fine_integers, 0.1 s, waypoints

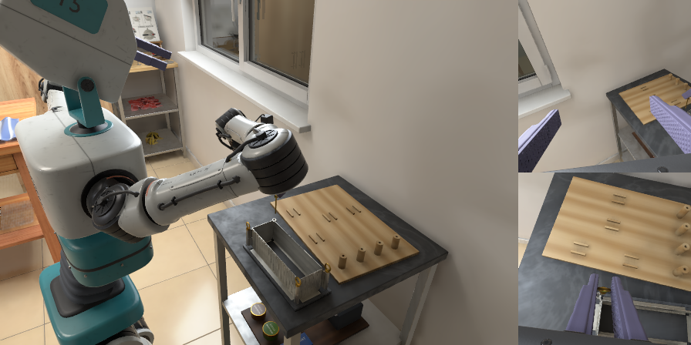R 471 -188 177, 51 -7 -86, -12 -99 1, 19. L 376 251 464, 78 -46 -42, -51 -86 -1, 128. Base. Camera -84 -820 719, 53 68 -50, 79 -61 0
47056,-18787,17651,29830,-1783,8225,1852,37635,25109,46378,23417,-6570,15096,12800,0,0,0

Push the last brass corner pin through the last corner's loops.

47034,-18398,14329,29871,-1770,8231,0,37712,25017,46374,23410,-6577,15093,12800,-5,13,-1
